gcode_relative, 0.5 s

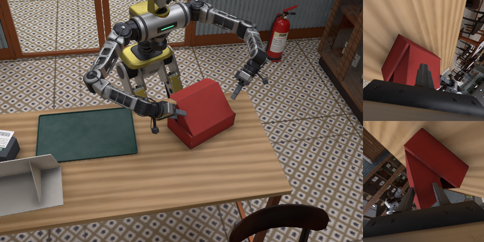R 521 -209 140, 10 82 -56, -64 -38 -67, 47. L 585 48 175, 10 -65 -75, 38 -68 63, 0. Base. Camera 1503 -979 1377, -55 44 -71, 58 81 5

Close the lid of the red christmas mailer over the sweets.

T1 G91 G1 X0.0 Y0.0 Z0.0 A0.0 B0.0 C0.0 S47.2
T2 G91 G1 X-15.8 Y-72.7 Z-34.6 A18.5 B-9.8 C-17.4 S0.0
